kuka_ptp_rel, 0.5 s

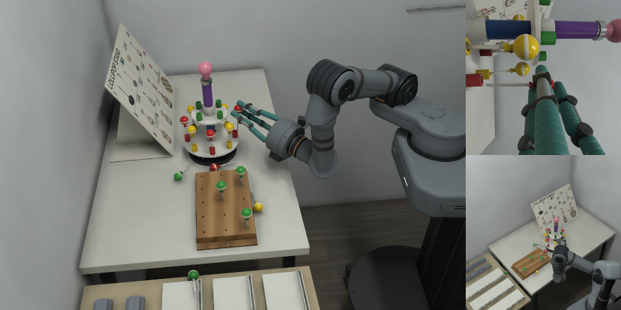R joints 46 -88 58 131 -137 121 13, 585 -130 146, 75 -65 12, 40 59 71, 24. Torso joints 647. Base. Camera 522 1007 906, 6 -77 -63, -100 -4 -4

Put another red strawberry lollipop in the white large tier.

PTP_REL {A1 0.71, A2 0.21, A3 -0.01, A4 -1.24, A5 -1.08, A6 -0.01, A7 -1.26}
GRIP(16.0)
